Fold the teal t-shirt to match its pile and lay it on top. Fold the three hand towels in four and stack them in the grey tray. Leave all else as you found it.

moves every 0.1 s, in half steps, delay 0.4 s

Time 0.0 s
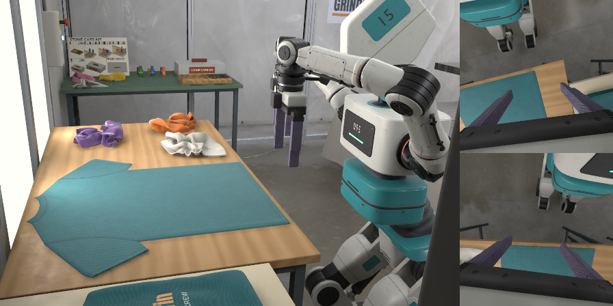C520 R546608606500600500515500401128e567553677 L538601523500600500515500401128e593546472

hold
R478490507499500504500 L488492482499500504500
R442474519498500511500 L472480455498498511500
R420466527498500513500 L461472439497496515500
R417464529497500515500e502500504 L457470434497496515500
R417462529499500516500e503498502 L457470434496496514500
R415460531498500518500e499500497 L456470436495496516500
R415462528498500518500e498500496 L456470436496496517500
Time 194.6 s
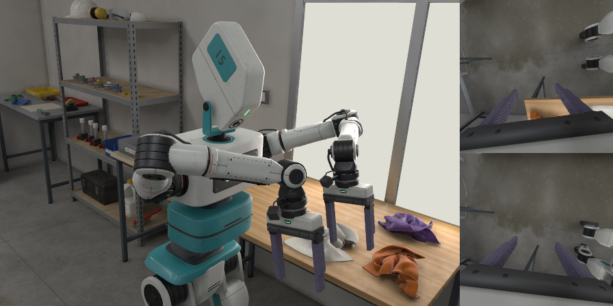C518 R546649459515598486429521567100e464569451 L589649504515598486429521567100e599583586

R503500501 B503500529
R501500502 L501500502 B504500536
B505500542
B505500548
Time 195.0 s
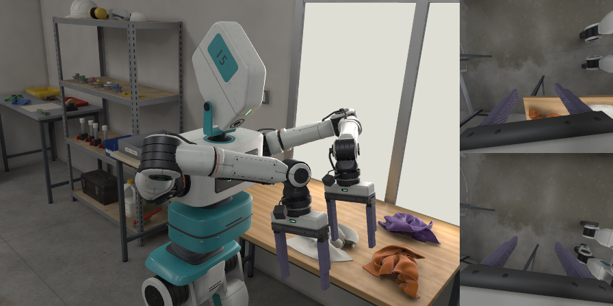C518 R550649461516598486426521564100e467569450 L591649508516598486426521565100e599583589

L501500502500498500500 B505500553
R501500502 B506501558
B506501562
B507500567
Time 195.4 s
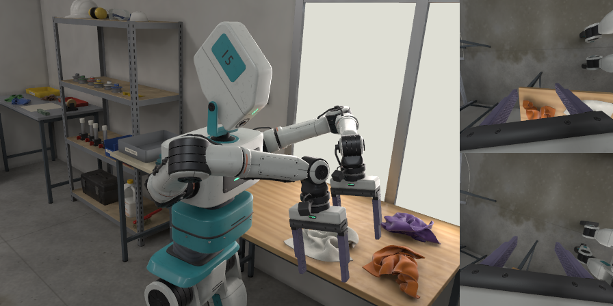C518 R564649469517598488419521555100e481569449 L599649520517598488419521556100e597583601

B507500571
B507501574
B507501577
L499500503 B508500579
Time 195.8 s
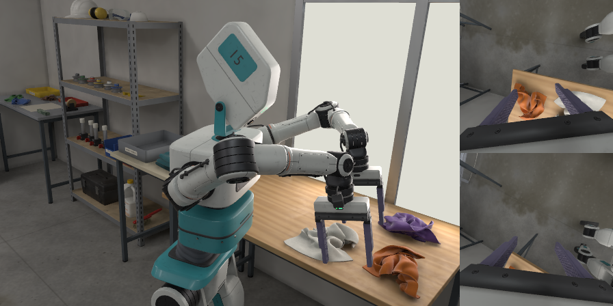C518 R583649484519598491410521539100e505569449 L608649542519598492410521539100e592583620

B508500581
B508501582
B508501583
B509501583
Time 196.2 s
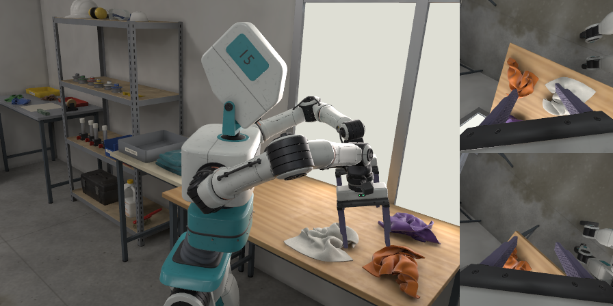C518 R604649512521598496403521515100e541569459 L613649574521598497403521514100e575583647

B509500583
B508500582
B508501580
B508501578
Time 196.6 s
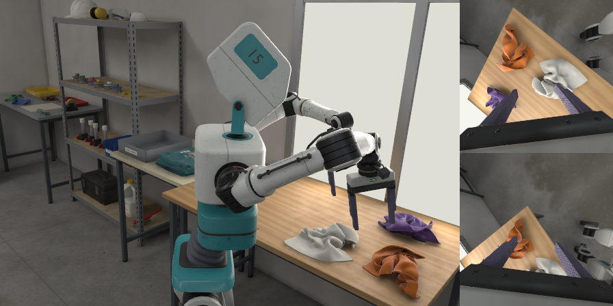C518 R617649543521598502403521490100e569569476 L610649605521598502403521489100e555583667

B507501576
B507500573
B507500569
B507500565
